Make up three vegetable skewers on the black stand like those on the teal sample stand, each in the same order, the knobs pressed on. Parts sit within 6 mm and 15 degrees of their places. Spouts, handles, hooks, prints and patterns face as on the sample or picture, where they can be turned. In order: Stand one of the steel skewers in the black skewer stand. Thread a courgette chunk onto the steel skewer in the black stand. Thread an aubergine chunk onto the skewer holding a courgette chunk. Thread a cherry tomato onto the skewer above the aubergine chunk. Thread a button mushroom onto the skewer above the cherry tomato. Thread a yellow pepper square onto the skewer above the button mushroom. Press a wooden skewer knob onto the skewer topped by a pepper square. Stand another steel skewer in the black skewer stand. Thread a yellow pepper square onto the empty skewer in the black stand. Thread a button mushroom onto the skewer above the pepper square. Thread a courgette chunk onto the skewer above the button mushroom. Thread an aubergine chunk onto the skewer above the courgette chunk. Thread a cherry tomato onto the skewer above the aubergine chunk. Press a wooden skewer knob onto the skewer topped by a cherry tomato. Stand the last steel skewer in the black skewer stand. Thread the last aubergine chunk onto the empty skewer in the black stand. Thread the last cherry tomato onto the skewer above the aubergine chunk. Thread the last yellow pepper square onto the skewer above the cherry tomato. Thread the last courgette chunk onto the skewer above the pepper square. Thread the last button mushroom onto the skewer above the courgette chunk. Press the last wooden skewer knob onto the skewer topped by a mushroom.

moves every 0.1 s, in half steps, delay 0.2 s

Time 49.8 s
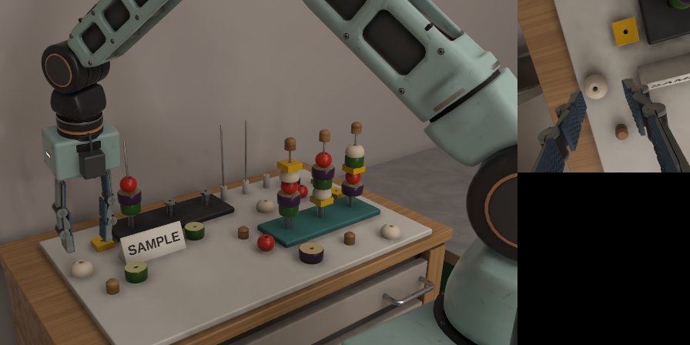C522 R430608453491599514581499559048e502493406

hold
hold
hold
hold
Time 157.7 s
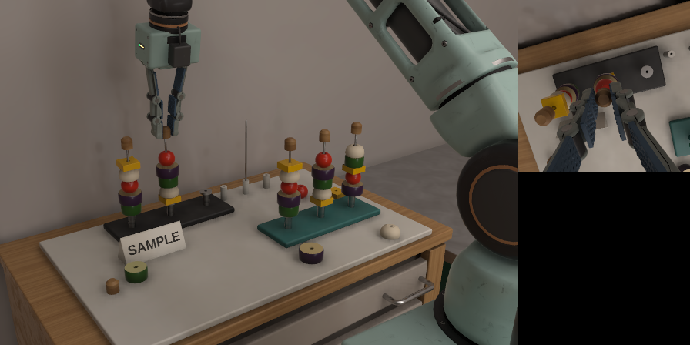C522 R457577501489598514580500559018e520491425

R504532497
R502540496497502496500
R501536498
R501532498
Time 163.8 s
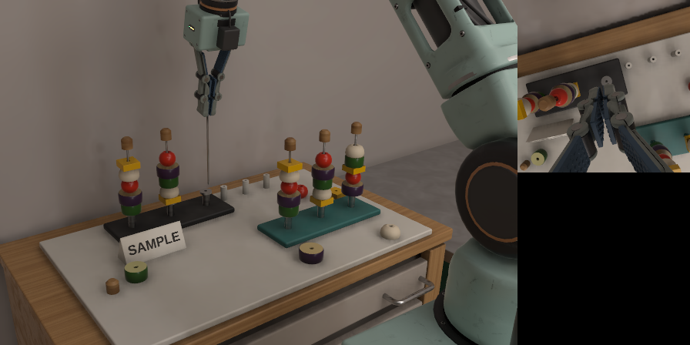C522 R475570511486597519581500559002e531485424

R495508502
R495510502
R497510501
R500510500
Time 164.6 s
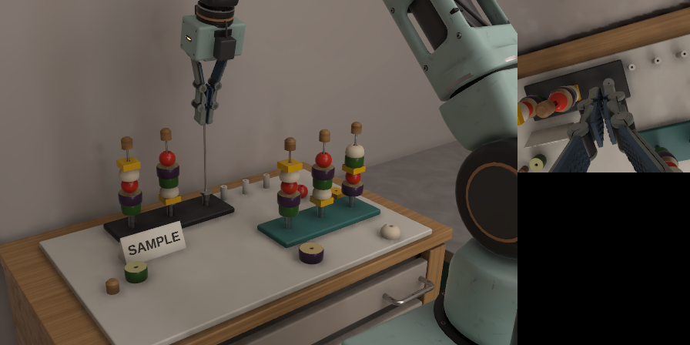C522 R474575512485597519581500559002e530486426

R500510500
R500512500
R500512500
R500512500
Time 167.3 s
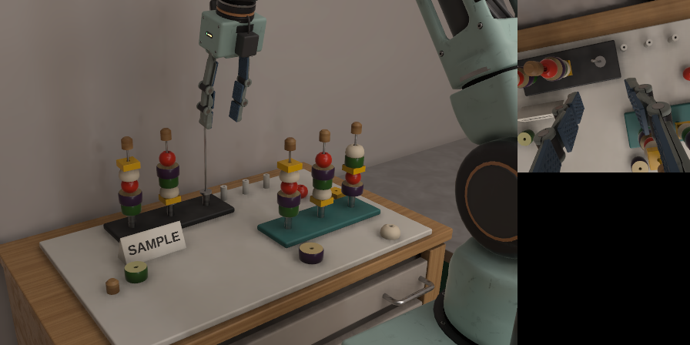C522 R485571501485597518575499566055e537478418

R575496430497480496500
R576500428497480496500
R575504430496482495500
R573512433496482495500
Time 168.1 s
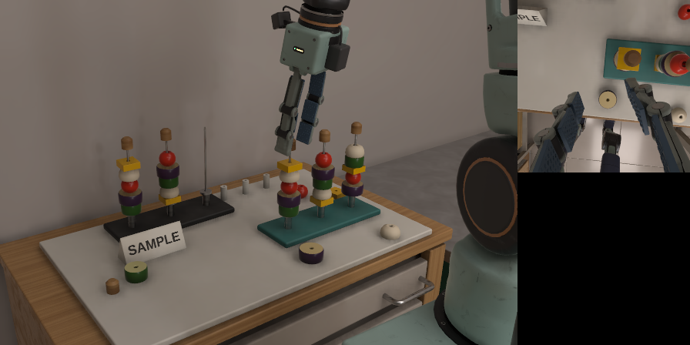C522 R516574472484598511555500584055e555464393

R521600482498496499500
R513602489498496499500
R508596493
R505584496
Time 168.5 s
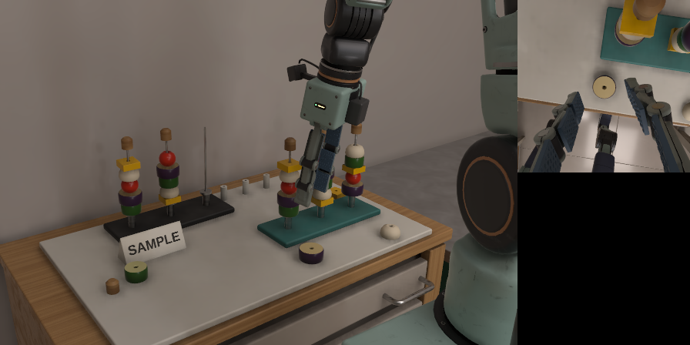C522 R522594466485598509551500586055e555465398

R504560497
R502538501
R500518500
hold
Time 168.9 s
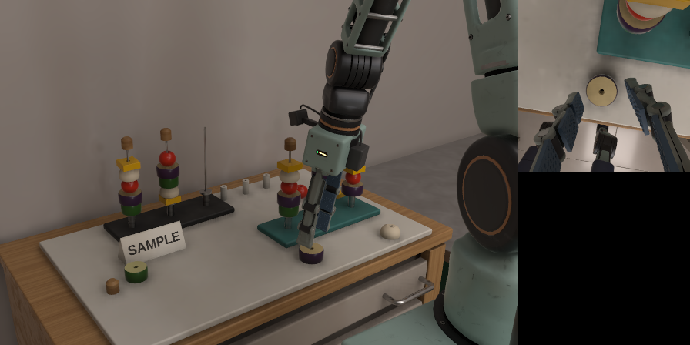C522 R523610465485599508550500587055e553470410

R500500500
hold
hold
R498504499
R497508496
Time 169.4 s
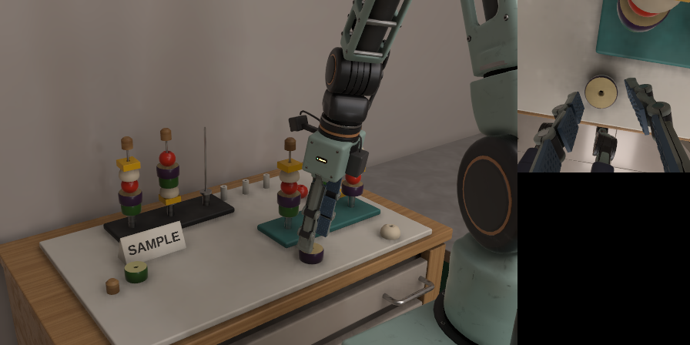C522 R523612465485599509550500587055e552471412

R497510496
R497510496
R499512497
R498512499
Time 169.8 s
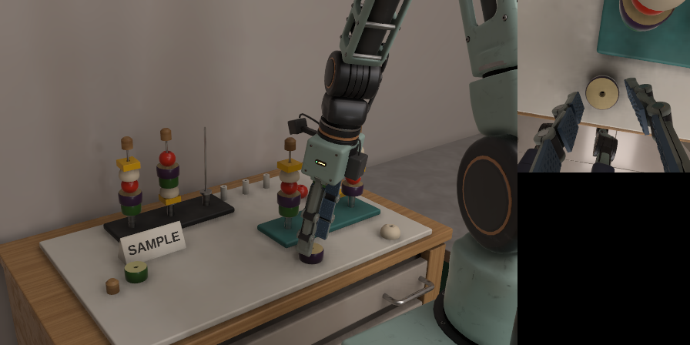C522 R523613465485599509550500587055e552471413

R500512500
R500510500
R500512500
R500512500
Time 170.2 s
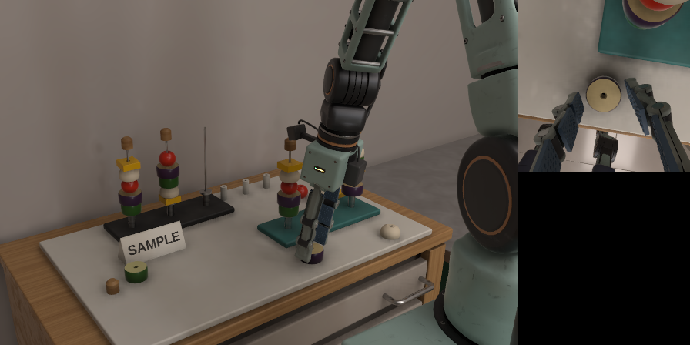C522 R523616465485599509550500587055e552473415

R500510500
hold
hold
R500500500500500500481
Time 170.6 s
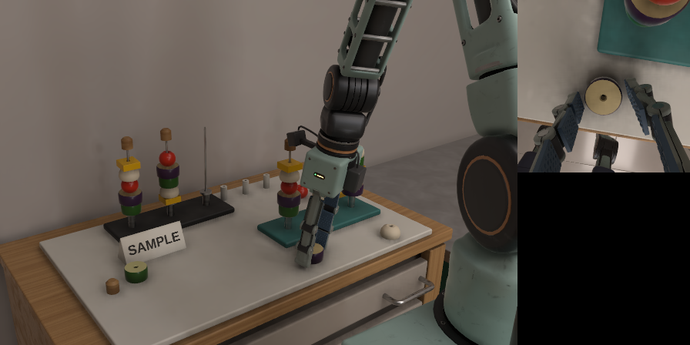C522 R523618465485599509550500587055e551474417

hold
hold
hold
hold
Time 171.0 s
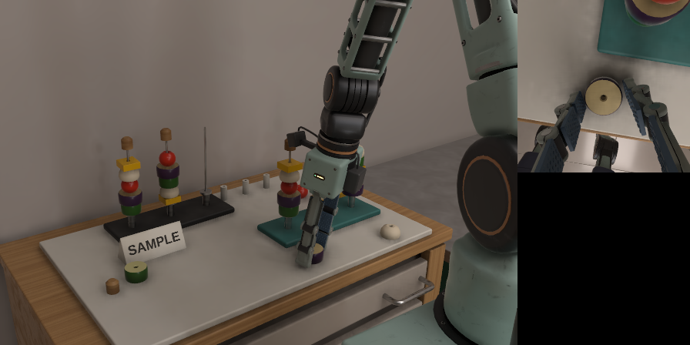C522 R523618465485599509550500587045e551474417

hold
hold
hold
R500484500
R495466502
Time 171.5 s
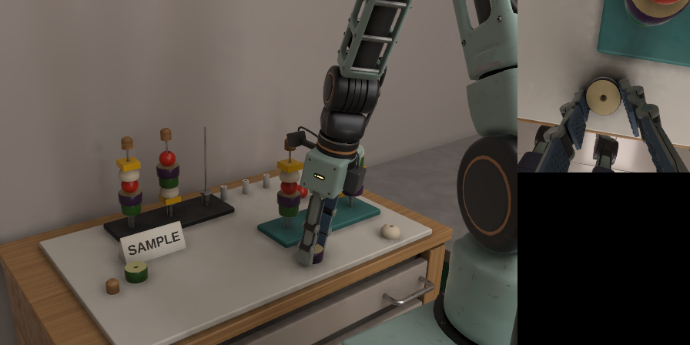C522 R523618465485599509550500587039e551474417

R477446504500498500500
R455434507
R435430514500498500500
R424434522500496500500
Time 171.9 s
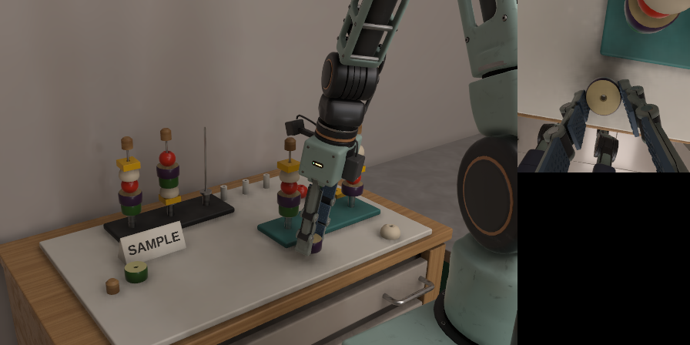C522 R521612465485598509550500587039e551471412

R419440531500496500500
R417442534500496500500
R421446541
R423446549501496503500
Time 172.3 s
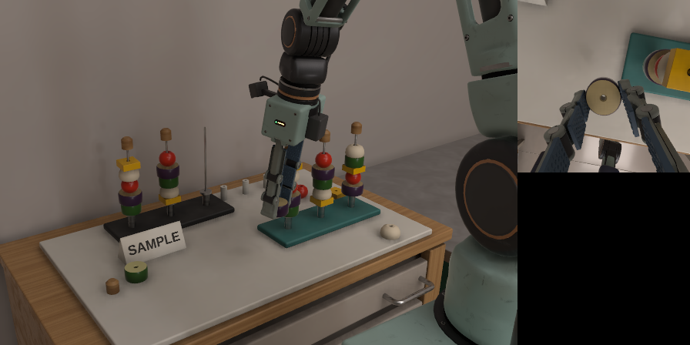C522 R505597470486599508548499588039e547469407

R429448559499496502500
R435448565500496500500
R440448572502496501500
R447450576502496501500
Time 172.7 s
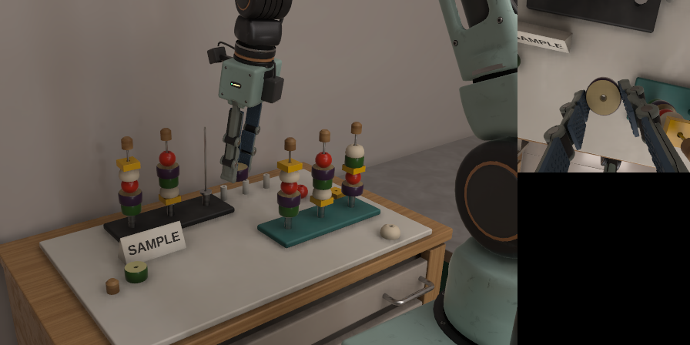C522 R489586480485599507545500589039e541473411

R455448582501496503500
R460450585501496503500
R469452581
R477456574502498501500
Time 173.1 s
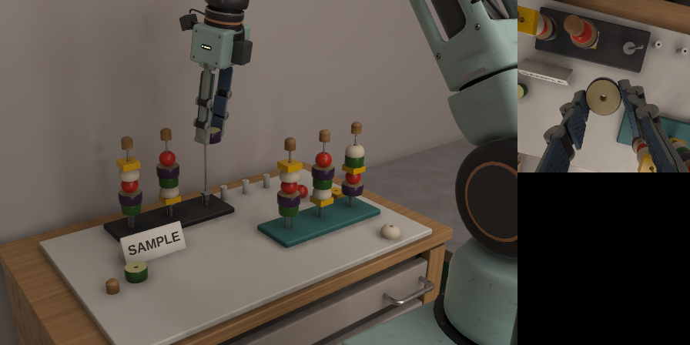C522 R477574496485599507543500590039e534481421

R485468556
R490480538502498501500
R497490519
R499496506
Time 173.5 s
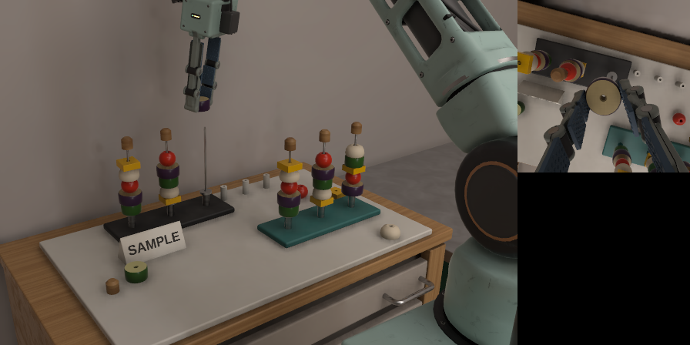C522 R472565512485599506541501591039e529493433

hold
hold
R508510493
R516522488
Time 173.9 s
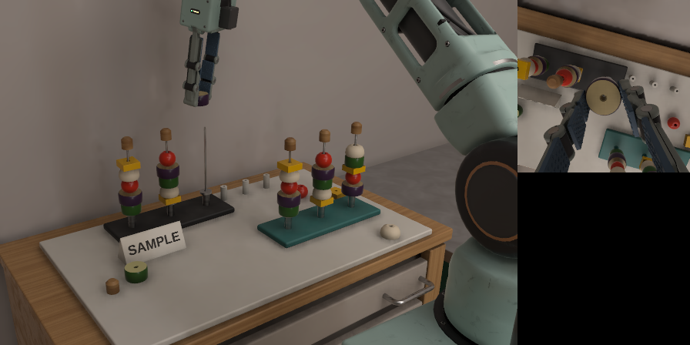C522 R471564514484599507541500591039e528495434

R517528486502500501500
R512530491
R508528493
R504524497
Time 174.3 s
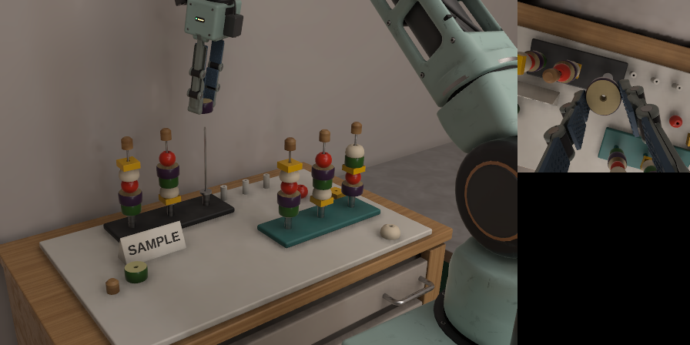C522 R474568512484598507541500591039e530492432

R500518500
R500516500
R500516500
R500514500500500500514
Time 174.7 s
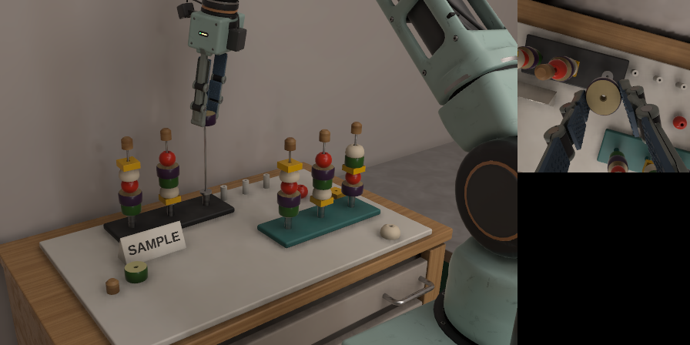C522 R475573511484598507540500591039e531491432

R500510500
hold
hold
R500496500499500497500
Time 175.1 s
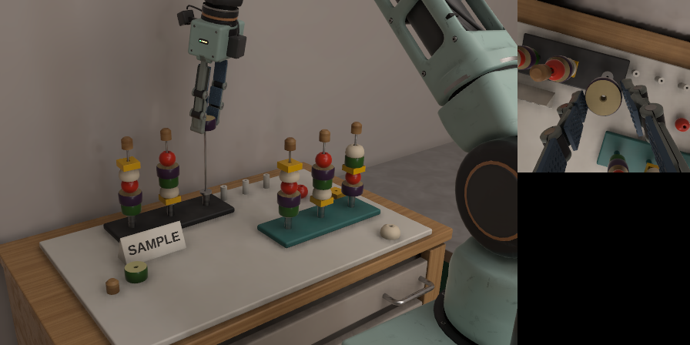C522 R475576511484598507540500591050e531492432

R499484502496500491500
R496474503492500482500
R495470502491500479500
R496474500491500479500
